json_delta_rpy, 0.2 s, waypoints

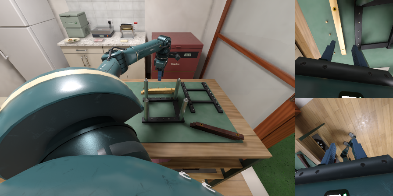R 388 -391 322, 0 1 -100, -73 -68 0, 46. L 492 561 160, 0 -1 -100, -80 -61 1, 46. Base. Head 57 43. Camera 74 70 568, 40 62 -68, 84 -54 0

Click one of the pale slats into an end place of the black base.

{"right": {"position": {"x": -0.1, "y": -0.1, "z": -0.1}}, "left": {"position": {"x": 24.9, "y": 1.7, "z": -37.0}, "rotation": {"roll": 0.4, "pitch": -0.3, "yaw": 17.0}}, "head": {"pan": -0.1, "tilt": 0.0}}
